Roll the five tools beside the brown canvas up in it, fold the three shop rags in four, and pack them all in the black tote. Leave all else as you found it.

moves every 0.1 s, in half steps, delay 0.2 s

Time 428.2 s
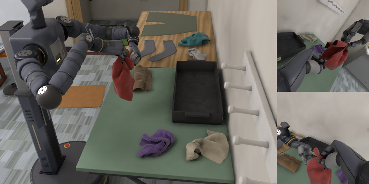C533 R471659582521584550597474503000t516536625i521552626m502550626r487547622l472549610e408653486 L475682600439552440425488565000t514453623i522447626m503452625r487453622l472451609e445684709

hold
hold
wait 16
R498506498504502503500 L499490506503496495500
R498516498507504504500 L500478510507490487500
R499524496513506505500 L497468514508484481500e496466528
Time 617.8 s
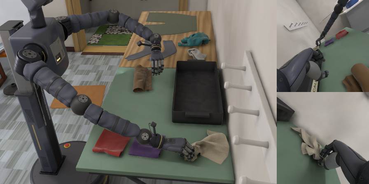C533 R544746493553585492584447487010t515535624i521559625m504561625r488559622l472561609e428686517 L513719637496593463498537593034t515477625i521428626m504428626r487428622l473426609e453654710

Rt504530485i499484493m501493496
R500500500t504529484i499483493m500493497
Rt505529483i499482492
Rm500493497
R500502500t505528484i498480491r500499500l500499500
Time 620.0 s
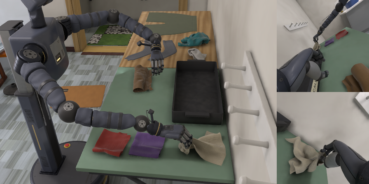C533 R542726495553585492584447487000t516548621i525557625m504557624r488553622l473555609e418683502 L513719637496593463498537593034t515477625i521428626m504428626r487428622l473426609e453654710

R498426512504496501500i494479491
R498424510506498499500
R496426509506498499500
R496424509504496499500i491483492r500499500l500499500
R496424509504496499500e497458485
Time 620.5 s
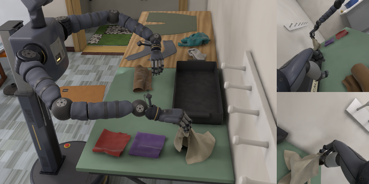C533 R540704498553585498584447487000t515551620i529554625m504556624r488552622l473554609e414672494 L513719637496593463498537593034t515477625i521428626m504428626r487428622l473426609e453654710

R496424511504496499500i493482491
R496422511504496499500i498480491
R494420511506498501500m502490496
R491416512506498499500
R489412512506496499500
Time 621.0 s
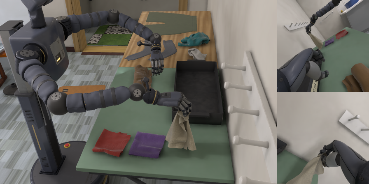C533 R539686501554584502584447488000t513552619i526555625m503558625r488551622l473553609e414664491 L513719637496593463498537593034t515477625i521428626m504428626r487428622l473426609e453654710

R489414512506496499500
R487418514506496499500
R486424516506496499500e495466495
R484434517504496499500e495468495
R481446521504496499500e496482497
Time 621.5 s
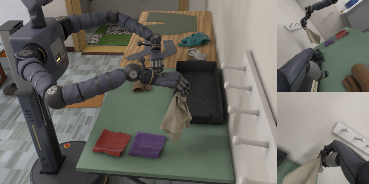C533 R537663505554584509584447487000t512552619i524555625m503558625r488551622l473553609e414656490 L513719637496593463498537593034t515477625i521428626m504428626r487428622l473426609e453654710

R480460526508494502500e497488495
R476470534509492504500
R471474543507492506500
R464476554507490506500
R458478563509490506500
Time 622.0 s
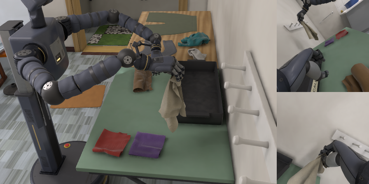C533 R531649513552584517585449489000t512552619i524555625m503558625r488551622l473553609e412650489 L513719636496593463498537593034t515477625i521428626m504428626r487428622l473426609e453654710

R455482566509490506500
R455486568509490506500
R455490568509490506500
R455494566509490506500
R458498565509492506500
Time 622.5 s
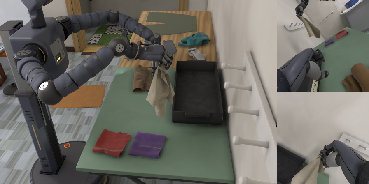C533 R520644529546584527588454492000t512552619i524555625m503558625r488551622l473553609e410649487 L513719637496593463498537593034t515477625i521428626m504428626r487428622l473426609e453654710

R460500565509492508500e498490500
R462502565507492508500
R462502564507494508500
R460504565507494508500
R458504563507494508500
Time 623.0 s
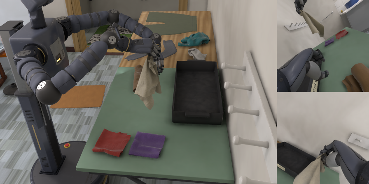C533 R509644547539585536591459496000t512552619i523555625m503558625r488551622l473553609e409648487 L513719636496593463498537593034t515477625i521428626m504428626r487428622l473426609e453655710

R459506561507494508500
R457506558509494508500
R455508556509494508500
R454512554507494508500
R453518549505494507500
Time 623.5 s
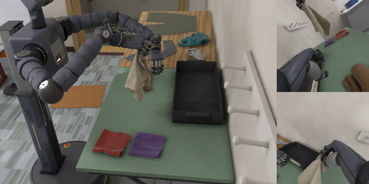C533 R496645565531584544594467498000t511552619i523555625m503558625r488551622l473553609e411648488 L513719637496593463498537593034t515477625i521428626m504428626r487428622l473426609e453655710

R454520543505494507500
R457522538505494507500
R465520529505496507500e496498497
R473514521503496505500e496498497
R485506511
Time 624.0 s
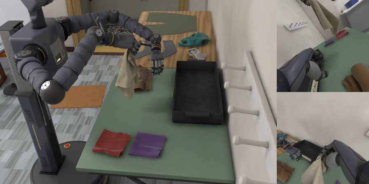C533 R484651578523584550596473502000t511552619i523555625m503558625r488551622l473553609e411649488 L513719637496593463498537593034t515477625i521428626m504428626r487428622l473426609e453655710

R495504503
hold
hold
hold
hold
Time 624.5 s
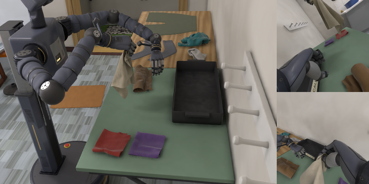C533 R481652580521584551597474503000t511552619i523555625m503558625r488551622l473553609e411649488 L513719637496593463498537593034t515477625i521428626m504428626r487428622l473426609e453654710

hold
hold
hold
hold
hold
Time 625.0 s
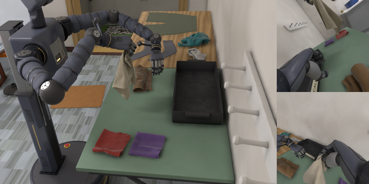C533 R481652580521584551597474503000t511552619i523555625m503558625r488551622l473553609e411649488 L513719637496593463498537593034t515477625i521428626m504428626r487428622l473426609e453654710

hold
hold
hold
hold
hold
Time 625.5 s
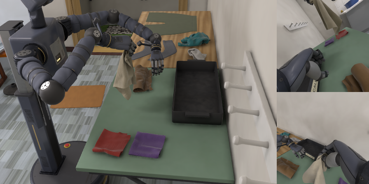C533 R481652580521584551597474503000t511552619i523555625m503558625r488551622l473553609e411649488 L513719637496593463498537593034t515477625i521428626m504428626r487428622l473426609e453654710

hold
hold
hold
hold
hold
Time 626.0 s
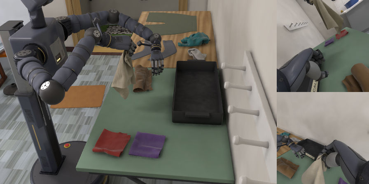C533 R481652580521584551597474503000t511552619i523555625m503558625r488551622l473553609e411649488 L513719637496593463498537593034t515477625i521428626m504428626r487428622l473426609e453654710

hold
hold
hold
hold
hold
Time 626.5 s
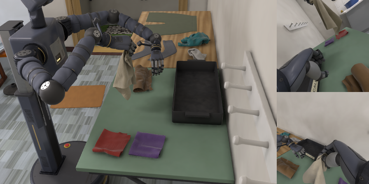C533 R481652580521584551597474503000t511552619i523555625m503558625r488551622l473553609e411649488 L513719637496593463498537593034t515477625i521428626m504428626r487428622l473426609e453654710

hold
hold
hold
hold
hold
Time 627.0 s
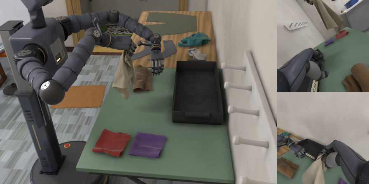C533 R481652580521584551597474503000t511552619i523555625m503558625r488551622l473553609e411649488 L513719637496593463498537593034t515477625i521428626m504428626r487428622l473426609e453654710

hold
hold
hold
hold
hold
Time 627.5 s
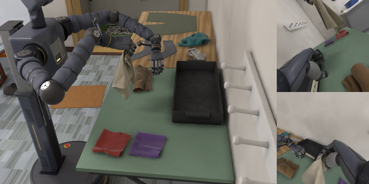C533 R481652580521584551597474503000t511552619i523555625m503558625r488551622l473553609e411649488 L513719637496593463498537593034t515477625i521428626m504428626r487428622l473426609e453654710

hold
hold
hold
hold
hold
hold
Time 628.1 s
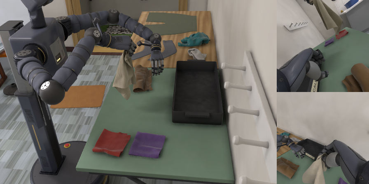C533 R481652580521584551597474503000t511552619i523555625m503558625r488551622l473553609e411649488 L513719637496593463498537593034t515477625i521428626m504428626r487428622l473426609e453654710

hold
hold
hold
hold
hold
hold
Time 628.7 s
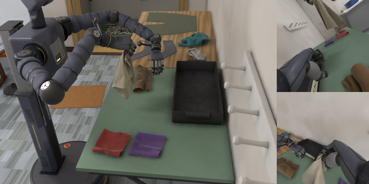C533 R481652580521584551597474503000t511552619i523555625m503558625r488551622l473553609e411649488 L513719637496593463498537593034t515477625i521428626m504428626r487428622l473426609e453654710

hold
R498498502500494500500 L501492506501498506500
R499498504498484498500 L502484511501498513500t500501500
R499498504499478496500 L503478515502496519500
R500498502497474495500 L505474515503494523500i500499500m500499500r500499500
R499498504496472497500 L505472515503494523500
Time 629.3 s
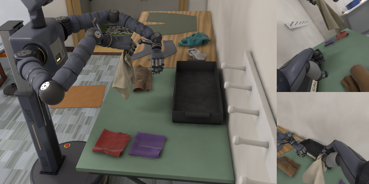C533 R481652580518584552596473510000t511552619i523555625m503558625r488551622l473553609e411650488 L513716638490592463495536593035t515478625i521428626m504428626r487428622l473426609e453654710

R499498506496470497500 L501476515503494523500t500501500l500499500
R499498506497470495500 L501476515503494525500
R499498506499470496500 L501476513503494525500
R499498504498470498500 L500478510503494525500
R499498504496472497500 L498482508503494525500i500499500r500499500
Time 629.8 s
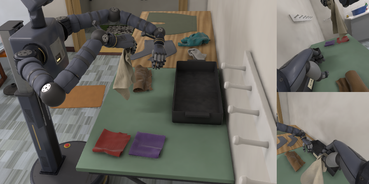C533 R480651582506585553587470539000t511552619i523554625m503558625r488551622l473553609e412653489 L513709643470589465480530593037t514479625i521427626m504427626r487427622l473425609e455650706

R499498504497472495500 L499482506503494523500
R499498506497470495500 L499484506503492523500
R499498504497472495500 L497486504501490525500
R499498506497472495500 L495486503499488524500
R499498506497472495500e519504516 L495488503497486522500
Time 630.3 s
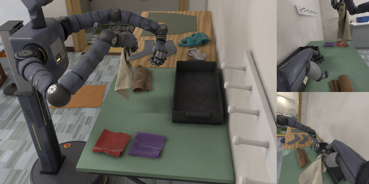C533 R479651583496586551574469560000t511552619i523554625m503558625r488551622l473553609e415655491 L512704644455582464469523592037t514479625i521427626m504427626r487426622l473425609e456650703

R497498505499474496500 L494488501495482522500
R497498505499474494500 L492490500493480523500
R497498504499474494500 L490490498494482521500
R499496504499474496500 L490490498495482522500
R499498504499472496500 L491490496495480522500
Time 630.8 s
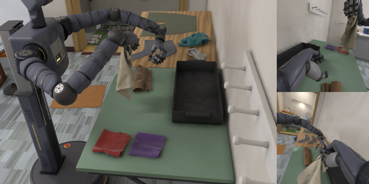C533 R479651584488587547555467577000t511552619i523554625m503559625r488551622l473553609e421657496 L510701644445569453450518585037t514479625i521427626m504427626r487426622l473425609e455650706

R497498505499472494500 L489492494494480521500
R497498505497474493500 L487492493494482521500
R497498505497474495500 L486494491493482523500
R497496505499474496500 L486494489493482523500
R499498504499476496500e520488523 L486496489496482520500
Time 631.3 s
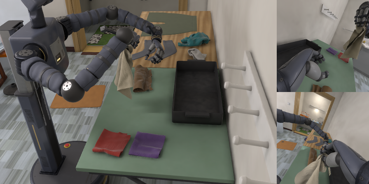C533 R478650585481589542532466588000t511552619i523554625m503559625r488551622l473553609e427658502 L507698642441555440434510574037t514479625i521427626m504427626r487426622l473425609e451649713

R499498504499478496500 L486496489496484518500e486492519
R497498504499482496500 L488498491497488514500e489494514
R498498502498486498500 L491498492498490510500e494496509
L495500495499494506500e494498507
R500498500500498500500
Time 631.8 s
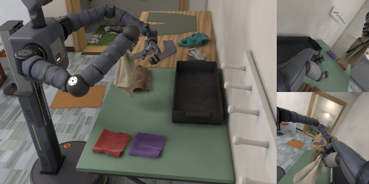C533 R477650586476590536512466593000t510553619i523553625m503559625r488551622l473553609e432656509 L503697639443542429422500563037t514479625i521427626m504427626r487426622l473425609e447648719

hold
L500500500
hold
hold
hold
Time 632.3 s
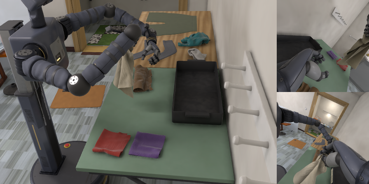C533 R477650586476590536511466593000t510553619i523553625m503559625r488551622l473553609e432655509 L503697638443541429422500562037t514479625i521427626m504427626r487426622l473425609e446648719

hold
hold
hold
hold
hold
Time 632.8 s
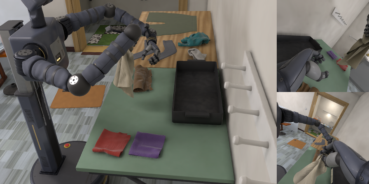C533 R477650586476590536511466593000t510553619i523553625m503559625r488551622l473553609e432655509 L503697638443541429422500562037t514479625i521427626m504427626r487426622l473425609e446648719

hold
hold
hold
hold
hold
